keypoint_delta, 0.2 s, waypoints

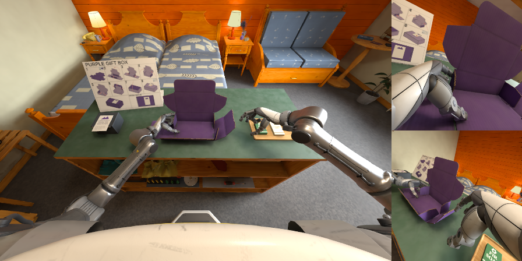R 250 489 399, -44 90 3, -40 -23 89, 43, tips 12 9 134, 25 92 135, 6 44 69, -11 79 131. L -112 595 506, 82 51 25, 14 23 -96, 65, tips 10 0 135, 15 -115 133, 7 -47 79, -11 -44 70. Base. Head 0 52. Camera 629, 0 80 61, 100 0 0

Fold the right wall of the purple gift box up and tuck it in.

R522522485466486512486486509t501500500m500500500r500500500 L502510497499505502498497509t499505499i502504501m500500500r500500500 B500500500
